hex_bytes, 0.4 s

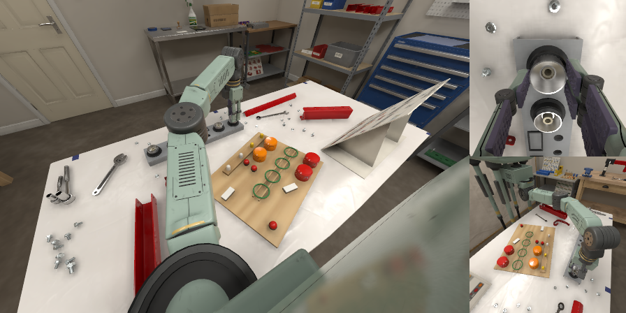R -9 431 665, 0 100 0, 53 0 -85, 41. Base. Head -29 48. Camera 505, 0 74 67, 100 0 0

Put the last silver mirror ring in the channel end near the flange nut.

80580188F800800800BBA800800800800800
